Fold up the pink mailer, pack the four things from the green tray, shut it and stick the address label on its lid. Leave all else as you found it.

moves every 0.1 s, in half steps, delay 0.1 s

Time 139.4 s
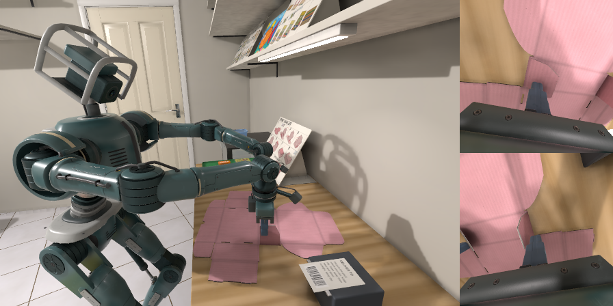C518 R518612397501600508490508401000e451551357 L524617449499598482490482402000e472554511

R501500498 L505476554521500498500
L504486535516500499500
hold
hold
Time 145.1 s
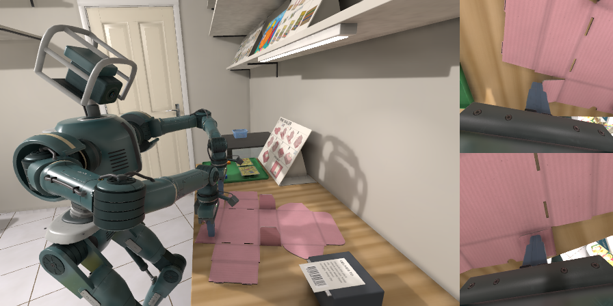C518 R476624413501600502490502401000e445552345 L483615472501600502490502401000e461545541

L494498421473500503500
L494516431468500503500
L494528441468500503500
L496538452e508522486
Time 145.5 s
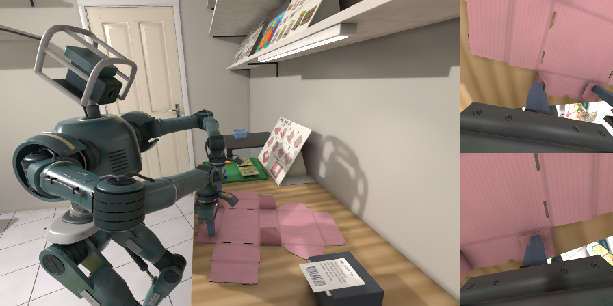C518 R476624413501600503490503401000e445552345 L481612457499599486490486401000e464548537

R499506502504500501500 L498544466503500500500e519508461
R498488493521500498500 L500544480524500498500e528504436
R497468483534500498500 L500538490532500497500
R497454468 L501520496524500495500
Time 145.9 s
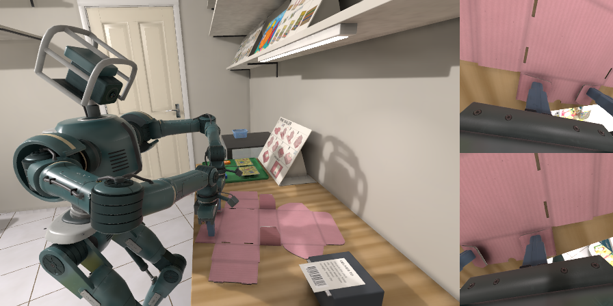C518 R476623413501600509490509401000e443553342 L481621449498599486490486401000e467551529

R495454456503500500500 L499508502506500499500
R497464450486500502500 L500490510482502504500
R496476448478500503500 L500470520469500505500
R495486466483500503500 L502454534479500502500
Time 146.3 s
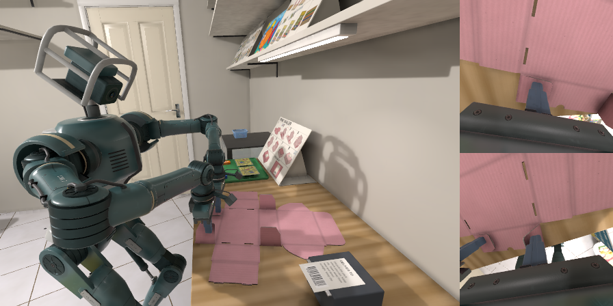C518 R475614404501599515490515402000e435550333 L481622449499600491490491401000e468551526

L502454544497500500500
L506464549516500499500
L506474552523500499500
L503488532516500499500
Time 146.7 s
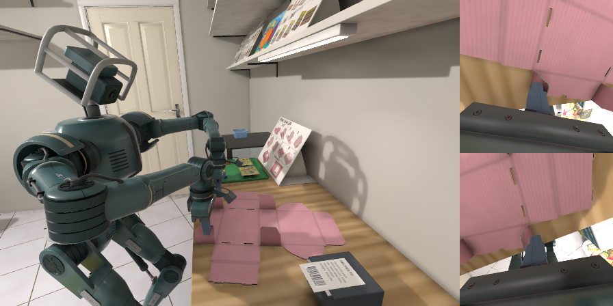C518 R475612400500600507489507401000e435548333 L482613458499599486490486401000e463547538

L500496513
L500500503
hold
hold
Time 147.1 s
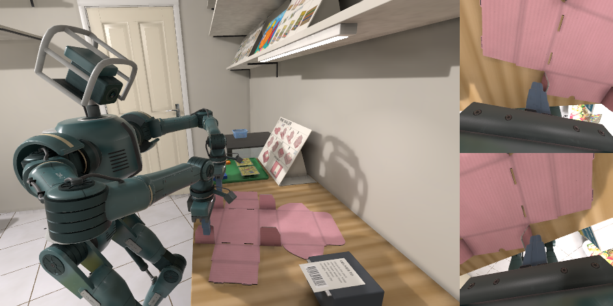C518 R475612400500600507489507401000e435548333 L482611462499600493490493401000e463545538

hold
R503500472 L508500523
R508500446500500500514 L520500547500500500514
R519504434500500500510e470498473 L533504557500500500512
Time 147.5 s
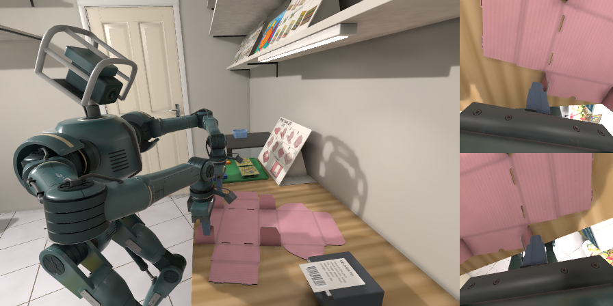C518 R475612398500600507489507401000e434548332 L483611464499600493490493401000e462545539

R530508435500500500524e477498481 L545510553500500500524
R539512437e482504484 L552514551
R543514442501500498525e490510490 L551514545498500499526
R544514443e495508496 L552514544498500499500
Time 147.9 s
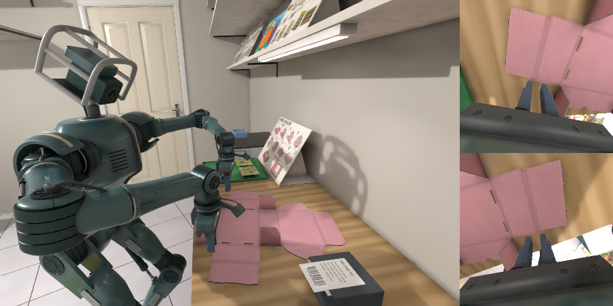C518 R481614384500600508489508401021e428548327 L492613476499600493490493401022e458547546

R543516445500500500519e501508498 L552516544500500500519
R542518449500500500500e503506502 L552516541500500500500
R538520456501500498500 L545520536
R523530472 L527532520498500499500
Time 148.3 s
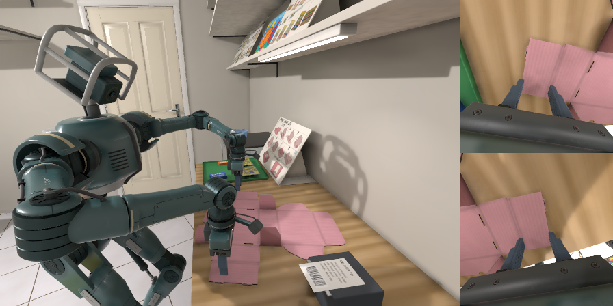C518 R490617372500600508490508401049e428550326 L503616485499600492490492401050e457548547

R510540490 L510540507
R503536500 L500534500
R500524503 L500524497
R502512511 L500512490
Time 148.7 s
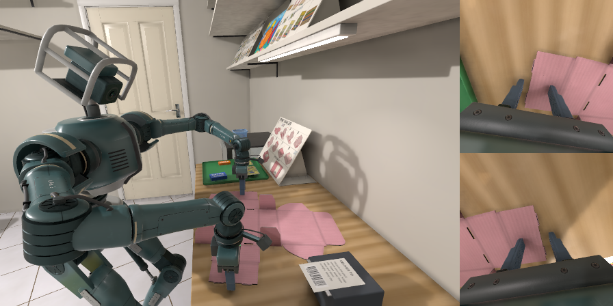C518 R493624368501600509490509401049e429553327 L507623488499600491490491401050e457552547

R501506518 L499508482
R502504524 L498506476
R502502524 L497504473
R501494518 L497496480
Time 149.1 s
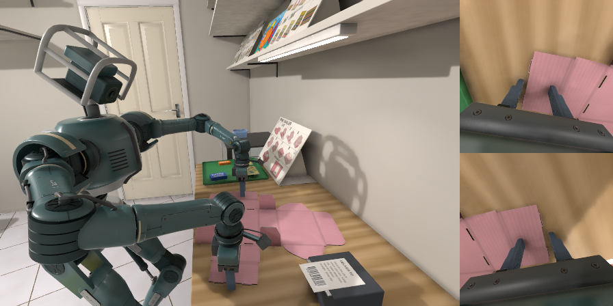C518 R493625371501600508490508401050e430553329 L507624486500600493490493401051e459552545

R502484511503500500496 L498486489497500500496
R501474508503500500500 L497474490
R500466513503500500493 L498466486496502502492e502482501
R501462518506500499500 L499462482494502501500e501480498
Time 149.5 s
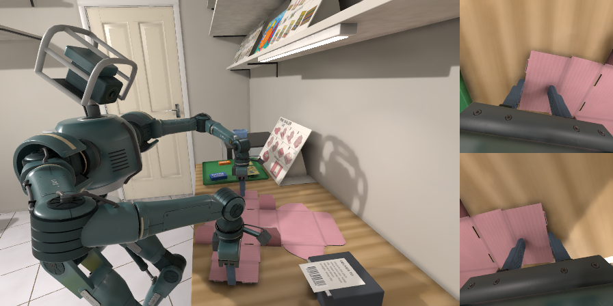C518 R494622372501600507489507401047e431552329 L506621485500600493490493401048e459551545

R503460527508498499494 L496460472493502500494
R502464534 L495462464
R504468545504498501494 L494468454494500501494
R504476552 L494476448
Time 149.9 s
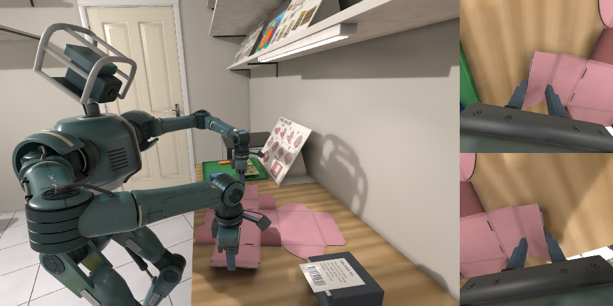C518 R494614375501600509489509401037e431549329 L506612482500600492490492401037e459547544

R504482552 L495482449
R505488551 L494488451
R506496546 L495496456
R503502532 L497502470
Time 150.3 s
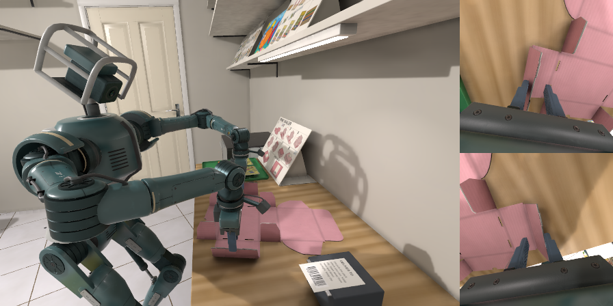C518 R495609385501600510490510401032e436547333 L505608471500600490490490401032e463546538

R499504514503500500503 L500502490497500500503
R496502482514500498500 L503498520486500502500
R494498454524500498506 L506494546476500502508
R494500441532500497500 L506498559469500502500
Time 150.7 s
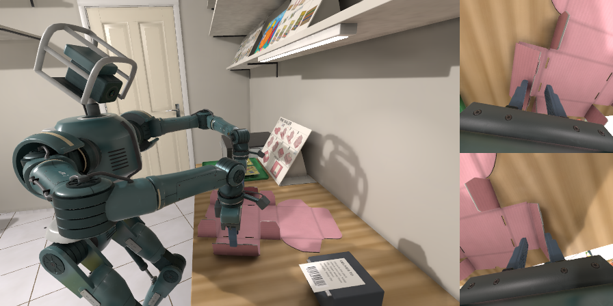C518 R495609387501599513490514401035e436548333 L505608469499599486490486401035e463547538

R496504442535500496500 L504506558466500502500
R495506446532500497500 L506506552469500505500
R496506458524500498500 L505506541476500502500
R499522484 L500524513
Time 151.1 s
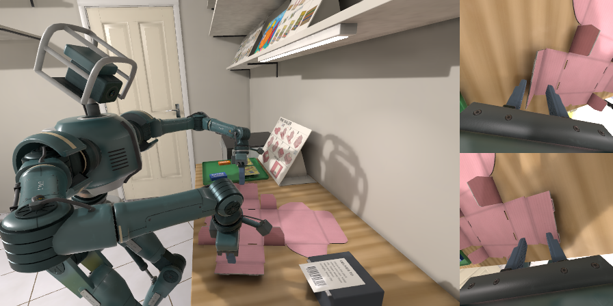C518 R494610375503593537491537408040e424553323 L506609481497593464491464407041e453551552

R500540513500500500484 L498540489500500500483
R504536525490500500500 L498536476510500500500e521498478
R504516528484500501473e525490516 L497516473516500499472e525488473
R503498527482500501500 L498498476518500499500
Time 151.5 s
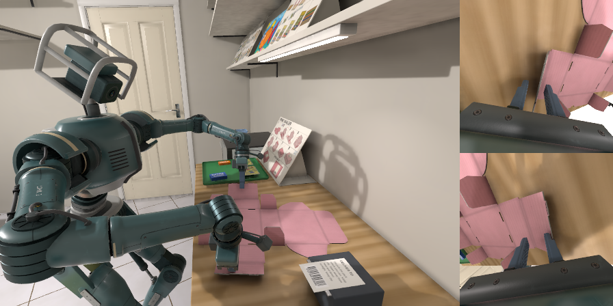C518 R494616375504592539491539408027e424556324 L506615481496592462490461408028e453554552

R502490521482500501482 L497492480518500499481
R500494510489502502500 L500494487
R499498504
hold
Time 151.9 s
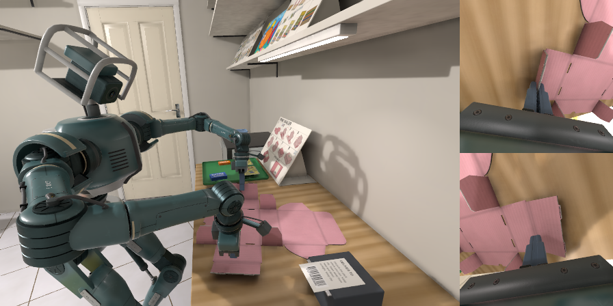C518 R494615379503596528490528405000e428553327 L506614477497596472490472404003e457551547

hold
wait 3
L499498502
hold
hold
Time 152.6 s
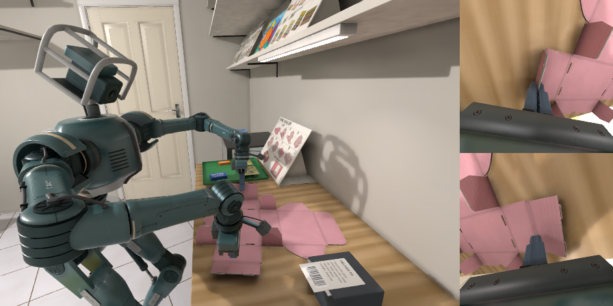C518 R494615380503596528490528405000e428553327 L506614477497596472490472404002e457551547

hold
R500494493503498500514
R501490486506498499520
R501486478508500499500
